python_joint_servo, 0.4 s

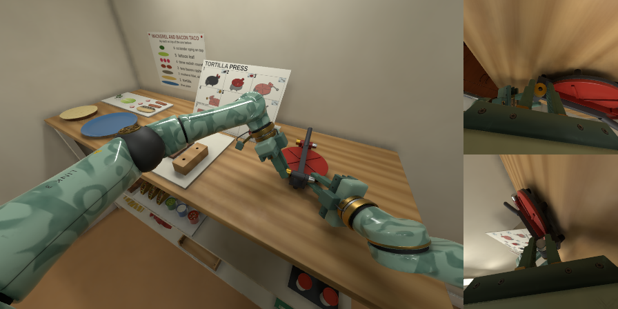R joints 70 60 -78 135 17 -64 18, 547 -158 56, 88 34 -34, -39 11 -91, 18. L joints 97 6 -82 57 143 -92 -28, 569 -76 56, -26 -57 -78, 96 -26 -13, 23. Torso joints 221. Base. Head 11 40. Camera 203 16 404, 76 15 -64, 19 -98 0
right.servo_j([1.215, 1.044, -1.366, 2.359, 0.290, -1.121, 0.314])
right.gripper.move(0.018)
left.servo_j([1.699, 0.101, -1.425, 0.988, 2.498, -1.601, -0.494])
left.gripper.move(0.023)
torso.move(0.221)
base.move(0.000, 0.000, 0.000)
head.move(0.192, 0.690)

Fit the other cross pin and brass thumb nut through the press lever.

right.servo_j([1.367, 1.050, -1.379, 2.326, 0.690, -1.102, 0.238])
right.gripper.move(0.000)
left.servo_j([1.676, 0.219, -1.422, 1.262, 2.236, -1.342, -0.535])
left.gripper.move(0.001)
head.move(0.190, 0.691)
